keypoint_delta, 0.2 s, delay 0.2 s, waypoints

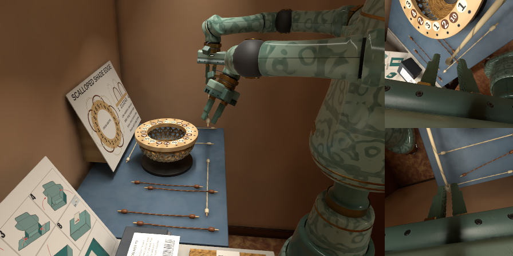R 82 385 1174, -2 100 -9, -99 -1 11, 11. L 70 435 927, -41 87 -26, 82 48 31, 32. Base. Camera 651, 1 46 89, 100 -3 0

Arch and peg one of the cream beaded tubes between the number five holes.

R500500500489500501511500499 L500500500474485489526515509
